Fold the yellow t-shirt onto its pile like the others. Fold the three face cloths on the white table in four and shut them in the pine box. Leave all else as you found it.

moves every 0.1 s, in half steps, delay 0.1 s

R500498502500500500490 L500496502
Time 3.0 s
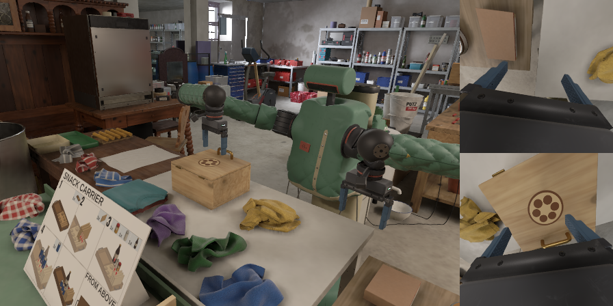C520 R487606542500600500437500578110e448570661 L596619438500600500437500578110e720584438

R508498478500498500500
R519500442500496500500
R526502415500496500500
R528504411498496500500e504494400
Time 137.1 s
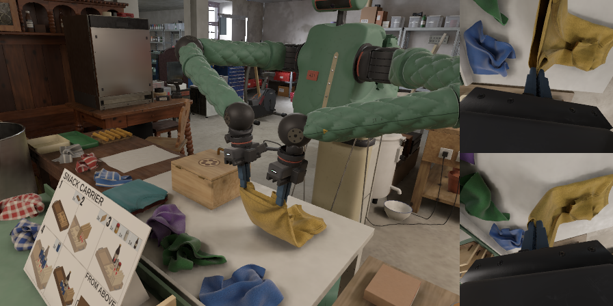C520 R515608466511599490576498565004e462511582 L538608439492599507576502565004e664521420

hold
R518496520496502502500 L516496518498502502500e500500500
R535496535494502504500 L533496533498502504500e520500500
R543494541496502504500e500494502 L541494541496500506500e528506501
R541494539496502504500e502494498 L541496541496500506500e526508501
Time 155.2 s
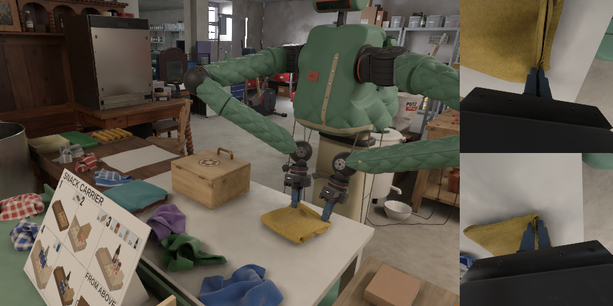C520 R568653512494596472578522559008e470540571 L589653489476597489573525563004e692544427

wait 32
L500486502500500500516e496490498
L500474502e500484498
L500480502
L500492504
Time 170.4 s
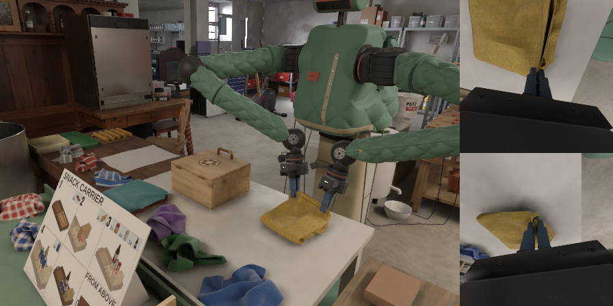C520 R566640510506595468580514558007e464531580 L586643487477597491572523565004e693538426

R502494504486500484500 L510524510498498504500
R504496504488500486500e483528540 L508522508498498504500
R502496502492500492500 L506514506
L502504504
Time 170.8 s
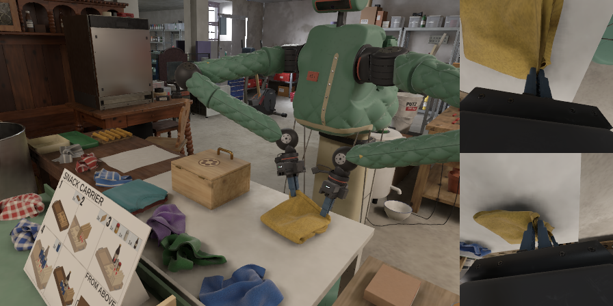C520 R566639510516590459581512558007e459538590 L588648488474596490571526566004e693541427

R500498502
hold
hold
hold
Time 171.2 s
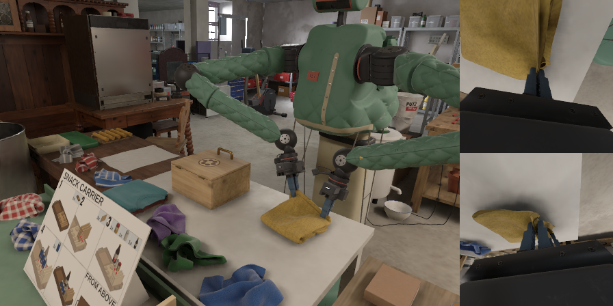C520 R566639510517589458581511557007e458538591 L588649489474596490570526566004e693542427

hold
R500496504 L500496504
hold
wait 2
L500498502498500500530
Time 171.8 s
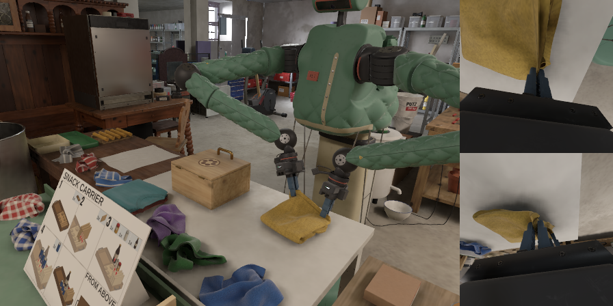C520 R566639510517589458581511557007e458538591 L588649489474596489570526566004e693542427

R500498504
L502498504500500500500
hold
hold
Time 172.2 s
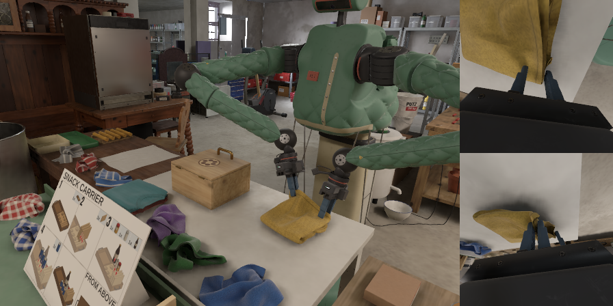C520 R566639510517589458581511557007e458538591 L588649489474596489570527566034e693542427

L500498502
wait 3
L500486504500500500528
L498476508
L498474508
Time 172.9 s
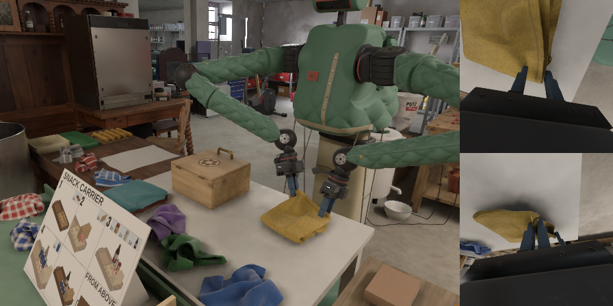C520 R566639510517589458581511557007e458538591 L588647489474596489570527566034e693541427

L496476508
L490480512
L486486516
hold
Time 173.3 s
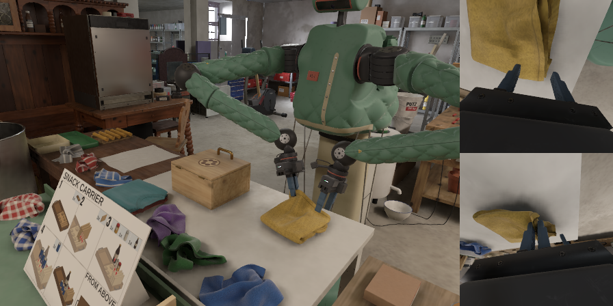C520 R566639510517589458581511557007e458538592 L586643491474596489570526566062e692541427

hold
L500498504
hold
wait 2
R500494502 L498508504494498494500
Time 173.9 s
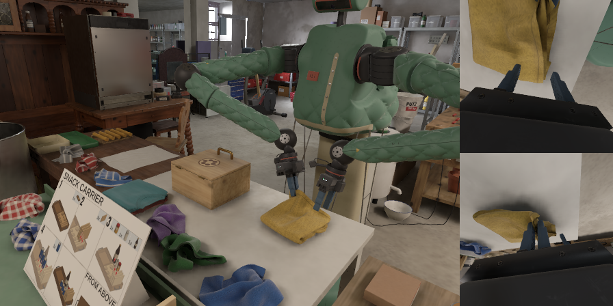C520 R566639510517589458581511557007e458538591 L586643492474596489570526566062e691541426

R502490500 L498520506490496488500e438516489
R502490500 L496522506490496488500
R502490502 L496520506490496492500
R504490502 L500520506
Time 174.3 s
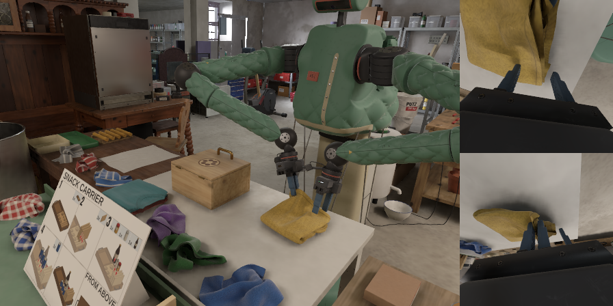C520 R566638509517589458581511557007e458538591 L585647492480597484571526566062e681544425

R504490502 L502518504498500498500
R504490502 L502518504
R502492502 L500516504
L500508502
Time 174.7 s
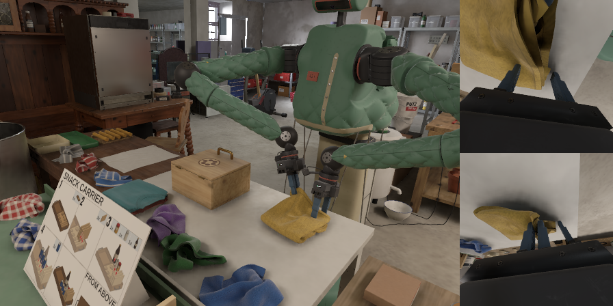C520 R567637509517589458581511557007e458537591 L585651493482597481571526566062e677547425

R500496502 L500502502
hold
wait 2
L500502502500498500497
hold
